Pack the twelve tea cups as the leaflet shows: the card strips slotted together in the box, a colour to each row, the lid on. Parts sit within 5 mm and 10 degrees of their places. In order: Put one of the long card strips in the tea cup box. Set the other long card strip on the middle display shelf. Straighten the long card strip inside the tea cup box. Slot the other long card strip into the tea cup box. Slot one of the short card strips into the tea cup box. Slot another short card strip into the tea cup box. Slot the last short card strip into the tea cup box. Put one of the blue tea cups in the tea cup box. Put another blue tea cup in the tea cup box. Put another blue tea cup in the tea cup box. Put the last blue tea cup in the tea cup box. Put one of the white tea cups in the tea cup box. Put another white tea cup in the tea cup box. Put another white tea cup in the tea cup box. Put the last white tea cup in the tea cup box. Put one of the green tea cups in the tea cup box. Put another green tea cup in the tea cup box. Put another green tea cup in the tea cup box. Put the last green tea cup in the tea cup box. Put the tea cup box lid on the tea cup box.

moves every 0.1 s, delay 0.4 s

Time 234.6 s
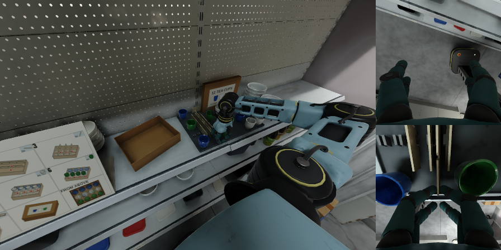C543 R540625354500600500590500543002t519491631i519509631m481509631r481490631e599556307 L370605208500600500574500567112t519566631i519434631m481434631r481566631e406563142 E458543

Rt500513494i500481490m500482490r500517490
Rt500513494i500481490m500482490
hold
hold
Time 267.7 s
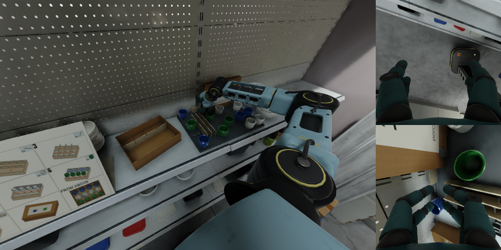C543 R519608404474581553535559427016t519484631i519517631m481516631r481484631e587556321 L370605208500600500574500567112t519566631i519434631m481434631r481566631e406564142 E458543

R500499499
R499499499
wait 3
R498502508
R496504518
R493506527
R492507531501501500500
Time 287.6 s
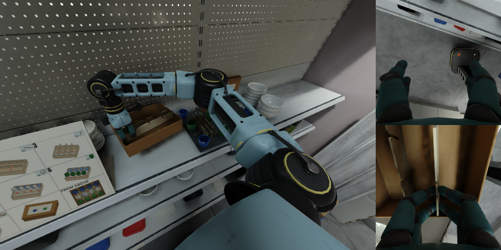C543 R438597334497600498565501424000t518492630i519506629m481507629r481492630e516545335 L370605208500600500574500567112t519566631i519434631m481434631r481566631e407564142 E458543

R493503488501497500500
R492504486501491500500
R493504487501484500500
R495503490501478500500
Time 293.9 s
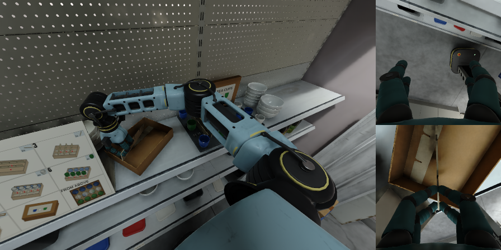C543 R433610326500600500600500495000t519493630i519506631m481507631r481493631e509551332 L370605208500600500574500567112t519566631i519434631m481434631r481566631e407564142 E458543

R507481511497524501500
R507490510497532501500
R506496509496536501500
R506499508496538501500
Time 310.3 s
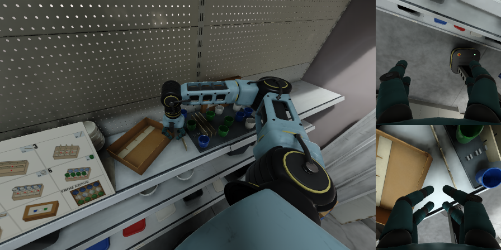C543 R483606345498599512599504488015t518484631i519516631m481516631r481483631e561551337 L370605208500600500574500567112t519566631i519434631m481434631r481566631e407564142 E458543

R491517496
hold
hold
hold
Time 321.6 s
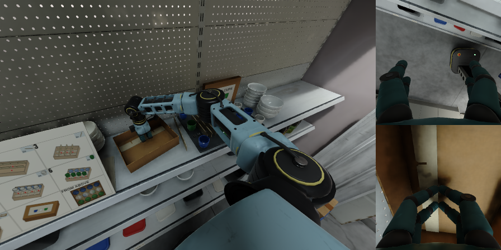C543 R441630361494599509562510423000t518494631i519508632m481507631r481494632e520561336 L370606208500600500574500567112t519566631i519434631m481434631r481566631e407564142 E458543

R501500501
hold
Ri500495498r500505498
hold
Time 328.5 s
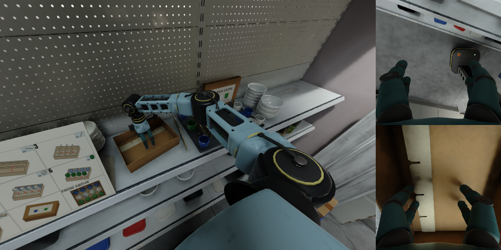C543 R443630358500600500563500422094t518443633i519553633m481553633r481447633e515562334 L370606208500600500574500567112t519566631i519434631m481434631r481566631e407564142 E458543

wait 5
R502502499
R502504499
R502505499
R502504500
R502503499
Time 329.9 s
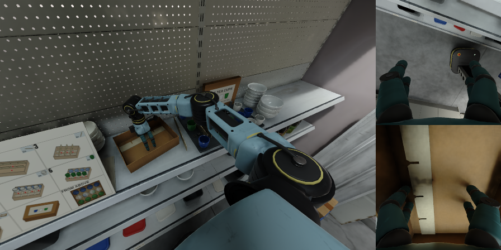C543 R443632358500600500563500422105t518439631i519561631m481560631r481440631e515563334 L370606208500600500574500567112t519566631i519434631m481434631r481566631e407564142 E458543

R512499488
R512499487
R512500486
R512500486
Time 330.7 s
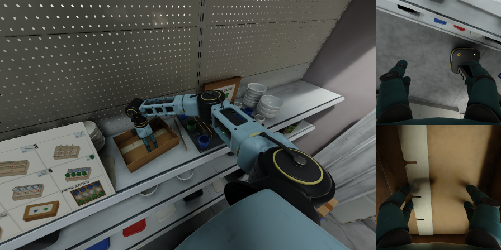C543 R447632354500600500563501422105t518439631i519561631m481560631r481439631e521562336 L370606208500600500574500567112t519566631i519434631m481434631r481566631e407564142 E458543

hold
R502500498
hold
R502500499
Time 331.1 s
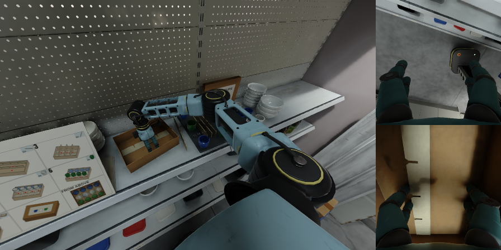C543 R450632350500600500563501422106t518439631i519561631m481560631r481439631e525562338 L370606208500600500574500567112t519566631i519434631m481434631r481566631e407564142 E458543

hold
hold
R500497502500501500500t500512500i500488500m500488500r500513500
R498494504
R496492506500502500500t500511500i500488500m500488500r500499500
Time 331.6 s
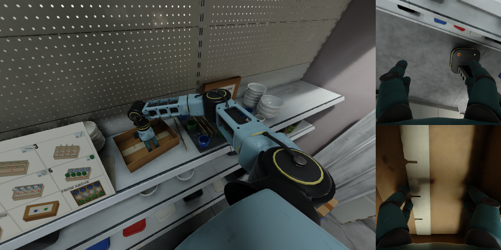C543 R450632349500600500563500422106t518439631i519561631m481560631r481439631e525562338 L370606208500600500574500567112t519566631i519434631m481434631r481566631e407564142 E458543

R494492508500502500500t500510495i500488494m500488494
R493493509500502500500t500511489i500488489m500488489
R493494509500502500500t500517483i500482482m500482482
R493495509500502500500t500514485i500486485m500486485
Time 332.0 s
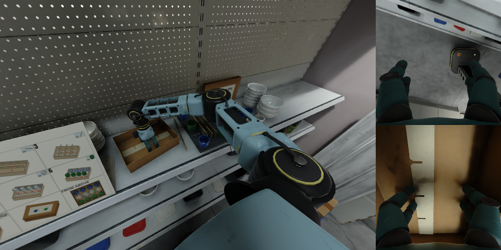C543 R450631350500600500562500421085t518450631i519551631m481551631r481448631e525562338 L370606208500600500574500567112t519566631i519434631m481434631r481566631e407564142 E458543

R493496509500502500500t499507499i500487498m500487498r500523502
R494496509500502501500t500501498i500497496m500497496r500505500
R494496508t500502497i500499497m500499497r500510499
R497497506r500507493
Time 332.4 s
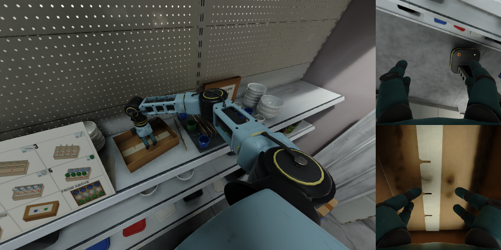C543 R448629352500600500560500420057t519464621i519537621m481536621r481440631e522561337 L370606208500600500574500567112t519566631i519434631m481434631r481566631e407564142 E458543

R499498504500501500500r500510492
R500499501r500517483
Rr500515484
Rt500505498i500492497m500492497r500511499
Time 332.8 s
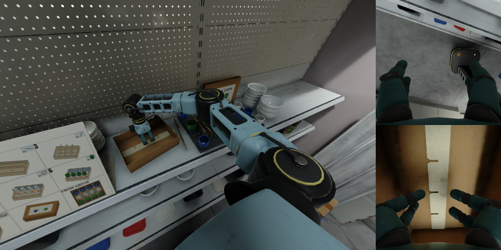C543 R445628355500600499559500419039t519472613i519527613m481527613r481452631e519561336 L370606208500600500574500567112t519566631i519434631m481434631r481566631e407564142 E458543

Rt500511494i500483491m500483491r500516502
Rt500498500i500502500m500502500r500502495
hold
Rt500493503i500510504
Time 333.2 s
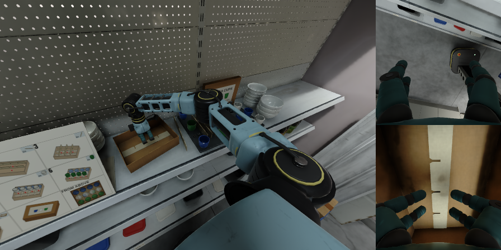C543 R444628356500600499558499419037t519473612i519527612m481527612r481470616e518561335 L370606208500600500574500567112t519566631i519434631m481434631r481566631e407564142 E458543

hold
hold
R503505499500498500500t500499501i500502501m500502501r500498501
R505511498500496500500m500501501
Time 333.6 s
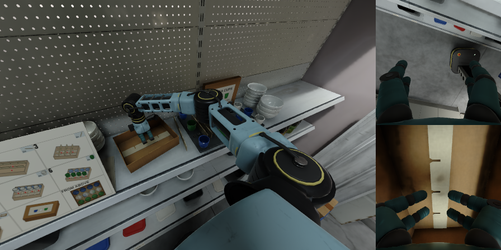C543 R444628356500600499558499419035t519474611i519524611m481524611r481475613e518561335 L370606208500600500574500567112t519566631i519434631m481434631r481566631e407564142 E458543

R505516497500495500500
R505518498
R504517499
R502513499
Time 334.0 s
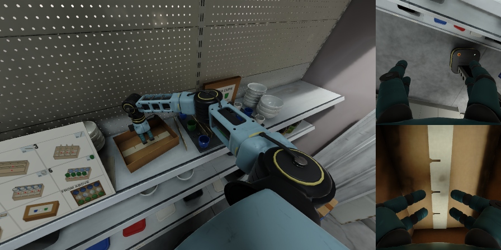C543 R445628356500600499559499419039t519472612i519528612m481527612r481473612e518561335 L370606208500600500574500567112t519566631i519434631m481434631r481566631e407564142 E458543

R502509499
hold
hold
hold
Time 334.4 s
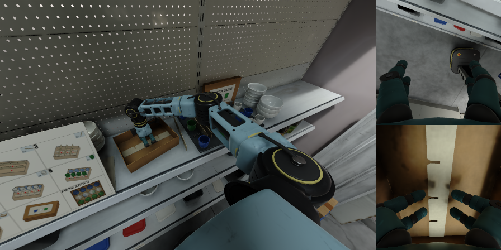C543 R445634355500600499562499421040t519472612i519528612m481528612r481472612e518563335 L370606208500600500574500567112t519566631i519434631m481434631r481566631e407564142 E458543

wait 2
R501500500
R501501500
R501502500
R502503500
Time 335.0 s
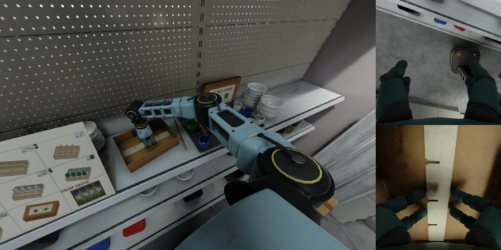C543 R446636355500600499562499421040t519472612i519528612m481528612r481472612e518564335 L370606208500600500574500567112t519566631i519434631m481434631r481566631e407564142 E458543

R502503499
R502503499
hold
R502503500500499500500
hold
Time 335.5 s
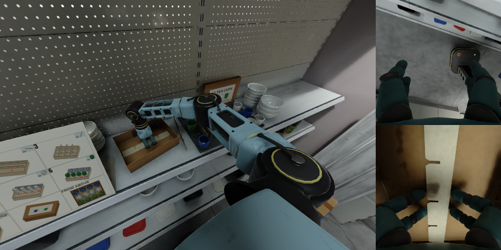C543 R446636355500600499562499421040t519472612i519528612m481528612r481472612e518565335 L370606208500600500574500567112t519566631i519434631m481434631r481566631e407564142 E458543

hold
R502502499500500500500
hold
hold
hold
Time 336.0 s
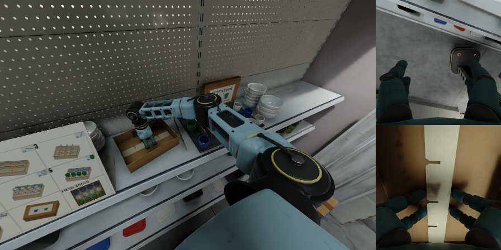C543 R445637355500600500562500422040t519472612i519528612m481528612r481472612e518565335 L370606208500600500574500567112t519566631i519434631m481434631r481566631e407564142 E458543

Rt500503498i500497498m500497498r500503498
hold
R501502500t500503498i500497498m500497498r500503498
Rt500503498i500497498m500497498r500503498
Rt500503499i500497499m500497499r500504499
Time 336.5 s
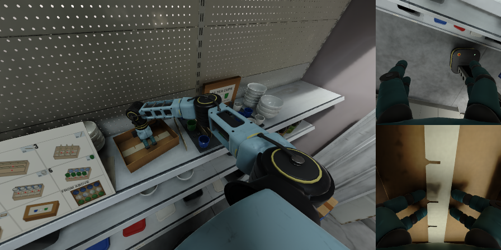C543 R445637355500600500562500422040t519472612i519528612m481528612r481472612e518565335 L370606208500600500574500567112t519566631i519434631m481434631r481566631e407564142 E458543

Rt500504499i500496499m500496499r500504499
Rt500505500i500501500m500495500r500499500
R502501500t500505500i500501500m500495500r500499500
R502502500t499500500m500495500
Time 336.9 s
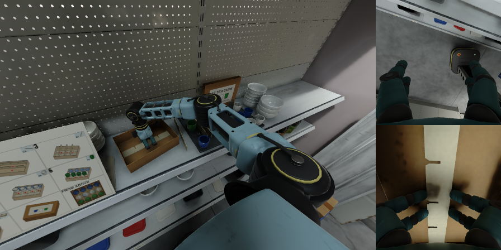C543 R445637355500600500562500422033t519476610i519525610m481525610r481475610e518565335 L370606208500600500574500567112t519566631i519434631m481434631r481566631e407564142 E458543

Rt500502498i500496498m500497498r500503498
Rt500503498i500494498m500495497r500506498
Rt500504498
hold
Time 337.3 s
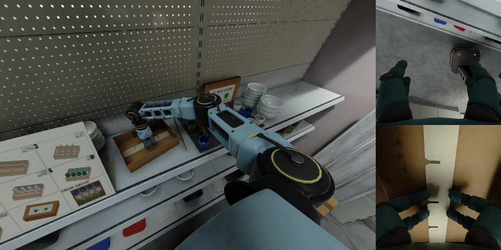C543 R445637355500600500562500422029t519479610i519524609m481522610r481476609e518565335 L370606208500600500574500567112t519566631i519434631m481434631r481566631e407564142 E458543

Ri500496498
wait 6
R502501500500499500500
R502499500500497500500
R502496500
R502493500500497500500
R501490500
R501488499
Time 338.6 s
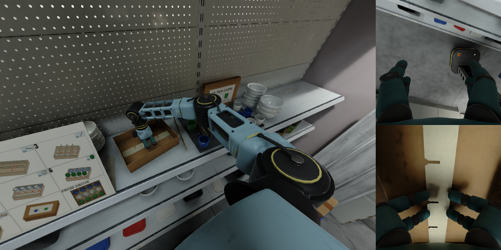C543 R445637355500600500562500422028t518479609i519523609m481521609r481477609e518565335 L370606208500600500574500567112t519566631i519434631m481434631r481566631e407564142 E458543

R501487499
R502487500
R502491500
hold
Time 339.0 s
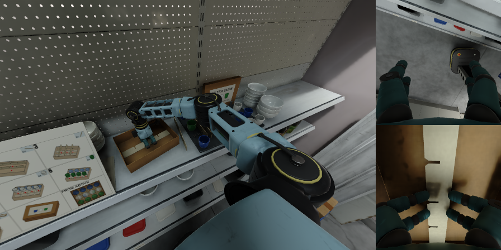C543 R446636355500600500565500424028t518479609i519523609m481521609r481478609e518564335 L370606208500600500574500567112t519566631i519434631m481434631r481566631e407564142 E458543

hold
hold
hold
R501495499
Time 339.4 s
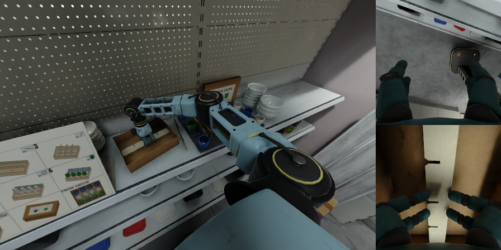C543 R446632355500600500565500424028t518479609i519523609m481521609r481478609e519563336 L370606208500600500574500567112t519566631i519434631m481434631r481566631e407564142 E458543

R501491499
R501488500
R502487500
R502485500
R502483500
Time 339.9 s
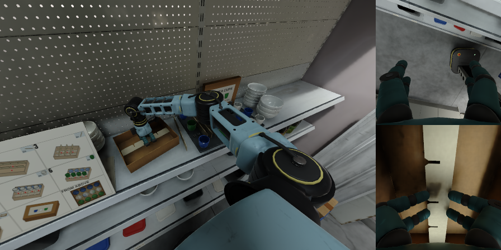C543 R446631355500600500565500424028t518479609i519523609m481521609r481478609e519563336 L370606208500600500574500567112t519566631i519434631m481434631r481566631e407564142 E458543

R501479500500498500500
R501476500500495500500
R502479500500490500500
R502485500500486500500
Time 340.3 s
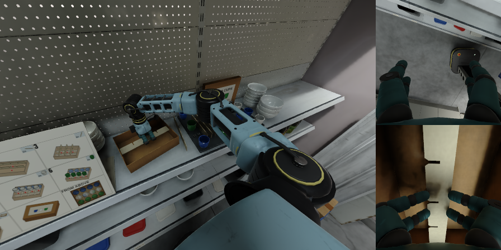C543 R446627355500600500565500424028t518479609i519523609m481521609r481478609e519561336 L370606208500600500574500567112t519566631i519434631m481434631r481566631e407564142 E458543

R502489500500483500500
R502492500499481500500
R502493500499480500500
R503493500500480500500
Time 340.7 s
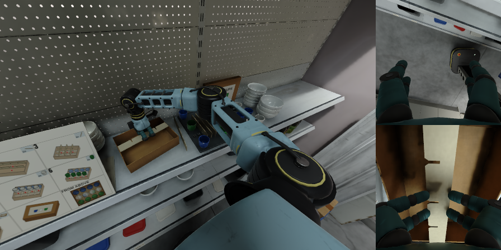C543 R445621355500600500568500427028t518479609i519523609m481521609r481478609e520558336 L370606208500600500574500567112t519566631i519434631m481434631r481566631e407564142 E458543

R503493500500480500500
R504493500500481500500
R504493501500481500500
R505494501500481500500
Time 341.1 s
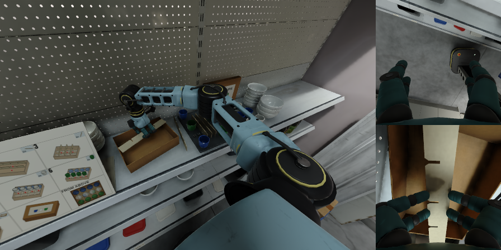C543 R446618355500600499581500442028t518479609i519523609m481521609r481478609e520557337 L370606208500600500574500567112t519566631i519434631m481434631r481566631e407564142 E458543

R505494502500480500500
R506495502500480500500
R506495502500480500500
R507496502500480500500
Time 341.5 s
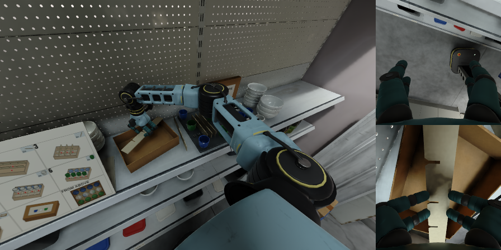C543 R446616355500600500591500458028t518479609i519523609m481521609r481478609e521556337 L370606208500600500574500567112t519566631i519434631m481434631r481566631e407564142 E458543

R507496501500481500500
R507497502500481500500
R507498502500481500500
R508498502500480500500
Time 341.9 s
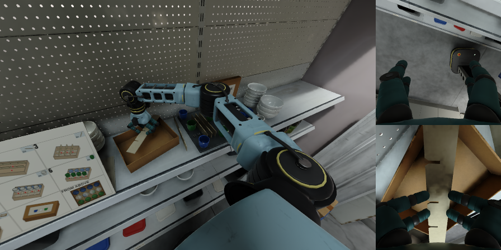C543 R447614356500600500598500481028t518479609i519523609m481521609r481478609e522556337 L370606208500600500574500567112t519566631i519434631m481434631r481566631e407564142 E458543

R508499502500480500500
R508499502500480500500
R508499502500481500500
R507499503499481500500
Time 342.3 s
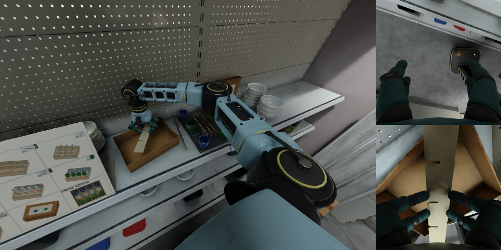C543 R449613357500600500600500503028t518479609i519523609m481521609r481478609e523555338 L370606208500600500574500567112t519566631i519434631m481434631r481566631e407564142 E458543

R507499503499481500500
R507500503500480501500
R507500503500480501500
R507500504500480500500
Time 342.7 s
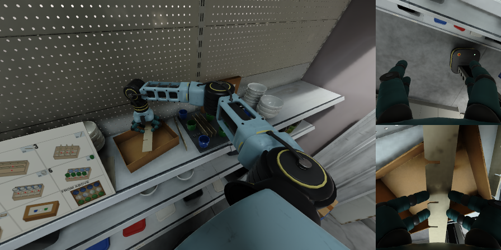C543 R451613357500600500597500524028t518479609i519523609m481521609r481478609e525555338 L370606208500600500574500567112t519566631i519434631m481434631r481566631e407564142 E458543

R507499504500480500500t500503499i499495498m499495497r499504497
R506499505500481500500
R505499505500481500500
R505499505500481500500
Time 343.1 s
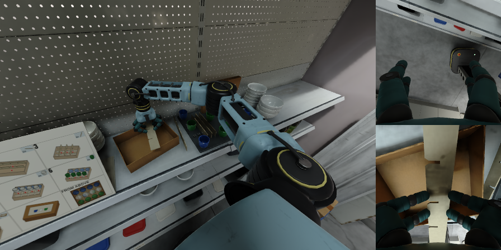C543 R453613358500600500590500544028t518479609i519523609m481521609r481478609e527555338 L370606208500600500574500567112t519566631i519434631m481434631r481566631e407564142 E458543

R504500505500480500500
R504500505500480500500
R503500506500480500500
R503499506500481500500
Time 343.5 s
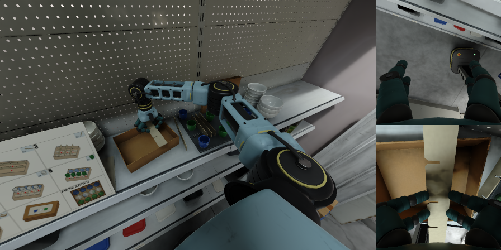C543 R454613360500600500578500563028t518479609i519522609m481521609r481477609e528555339 L370606208500600500574500567112t519566631i519434631m481434631r481566631e407564142 E458543

R502499506500481500500
R502499506500481501500
R502499506500480501500
R501500507500480500500
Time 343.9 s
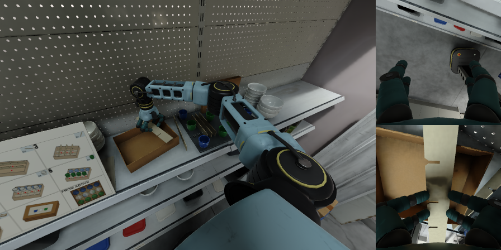C543 R455613362500600500563500578028t518479609i519522609m481521609r481477609e528556339 L370606208500600500574500567112t519566631i519434631m481434631r481566631e407564142 E458543

R501500507500480500500
R500500506500481500500
hold
R501499502500492500500
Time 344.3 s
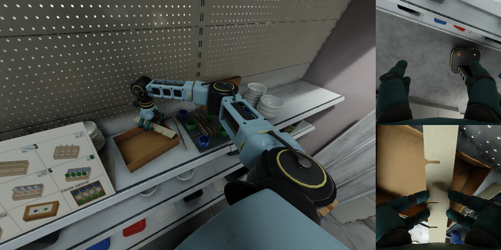C543 R455613364500600500545500589028t518479609i519522609m481521609r481477609e528556339 L370606208500600500574500567112t519566631i519434631m481434631r481566631e407564142 E458543

hold
hold
hold
hold
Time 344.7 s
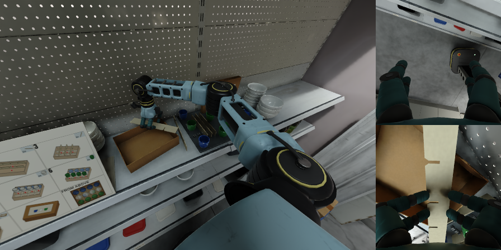C543 R455613366500600499526500597028t518479609i519522609m481521609r481477609e527556338 L370606208500600500574500567112t519566631i519434631m481434631r481566631e407564142 E458543

R501501503500496500500
R500502506500491500500i499496498m499496498r499505498
R500504509500488501500
R500506510500487501500
R500515510500490500500
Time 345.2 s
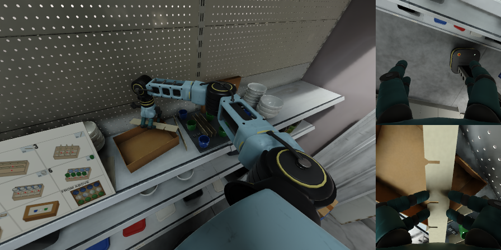C543 R455613366501600499523500597028t518479609i519522609m481521609r481477609e527556338 L370606208500600500574500567112t519566631i519434631m481434631r481566631e407564142 E458543

R500523509
R500525506
R501521503
R501513501501500501500i499495498m499496498r499504498
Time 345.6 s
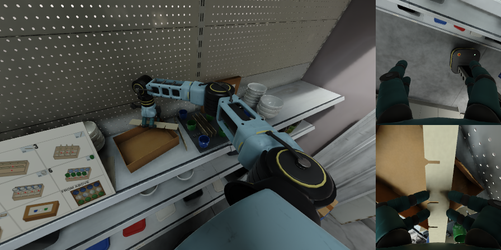C543 R455614368500600499512501599028t518479609i519523609m481521609r481478609e525556338 L370606208500600500574500567112t519566631i519434631m481434631r481566631e407564142 E458543

hold
hold
R502503500
hold
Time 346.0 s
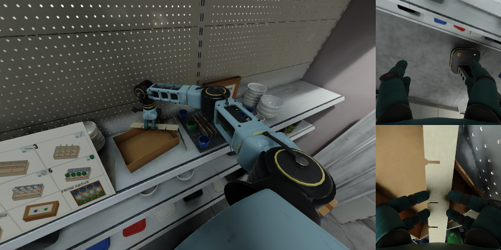C543 R454620371501600499507501600028t518479609i519523609m481521609r481478609e523559337 L370606208500600500574500567112t519566631i519434631m481434631r481566631e407564142 E458543

hold
R501500500i499495497m499495498r499504498
hold
hold
hold
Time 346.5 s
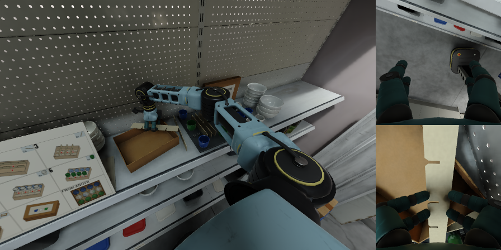C543 R454622371500600500507500600028t518479609i519523609m481522609r481478608e523560338 L370606208500600500574500567112t519566631i519434631m481434631r481566631e407564142 E458543

hold
hold
hold
Ri499495497m499495498r499504498
Ri499495497m499496498r499504498
Rt500501499i499498498m499498499r499502499
Rt500499500i500501500m500501500r500499500
Rt500497500i500502500m500502500r500498500
Rt500496501i500503502m500504501r500497502
Rt500496501r500498501
Ri500502501
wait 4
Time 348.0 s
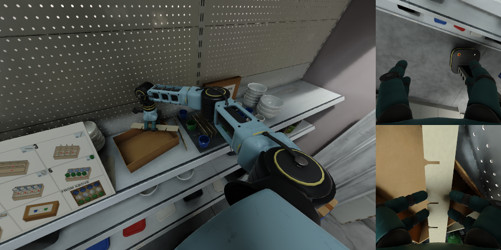C543 R454622371500600500507500600034t518475610i519525610m481525610r481476609e523560337 L370606208500600500574500567112t519566631i519434631m481434631r481566631e407564142 E458543

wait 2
R502497500
R502494500
R502488500
R502480499
R502472499r500499500
R502466499r500499501
R501470500
R501480500
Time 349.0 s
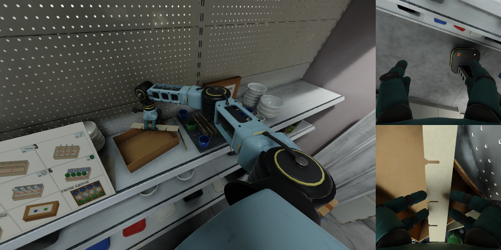C543 R454621371500600500507500600035t518475610i519526610m481525610r481475609e523559337 L370606208500600500574500567112t519566631i519434631m481434631r481566631e407564142 E458543

hold
hold
hold
hold
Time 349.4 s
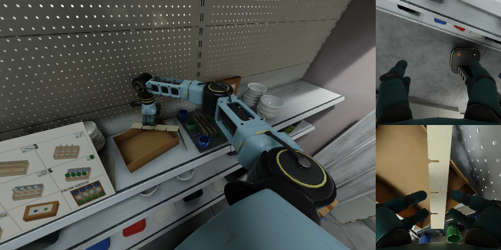C543 R454612371500600500507500600035t518475610i519526610m481525610r481475610e524555338 L370606208500600500574500567112t519566631i519434631m481434631r481566631e407564142 E458543

Rt500499501i500501501m500501501r500499501
R502500499t500494508i500506508m500506508r500494508
Rt500482517i500519517m500519517r500481517
Rt500469519i500532519m500532519r500468519
Rt500468512i500532513m500532513r500468513
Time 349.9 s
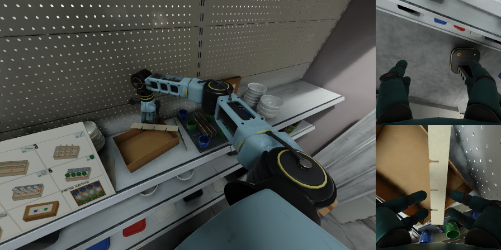C543 R454609371500600500507500600035t518474610i519526610m481525610r481474610e524554337 L370606208500600500574500567112t519566631i519434631m481434631r481566631e407564142 E458543

Ri500520506m500520506r500480506
Rt500491500i500511501m500512501r500489501
Rm500505500
hold
